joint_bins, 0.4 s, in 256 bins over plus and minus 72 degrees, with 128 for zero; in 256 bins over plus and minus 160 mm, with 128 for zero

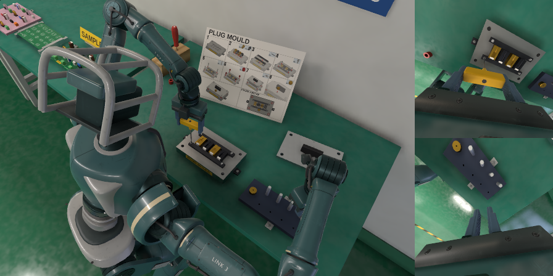R joints 130 76 -108 105 -75 108 -46, 381 -401 181, -1 0 -100, 97 -24 -1, 16. L joints 143 23 -116 122 -46 68 106, 299 56 155, -2 -1 -100, 46 -89 0, 75. Torso joints 260. Base. Camera -48 -517 944, 37 49 -79, 82 -57 2

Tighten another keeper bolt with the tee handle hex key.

128 128 128 128 128 128 128 37 114 133 143 128 117 141 56 153 128 128 128 128
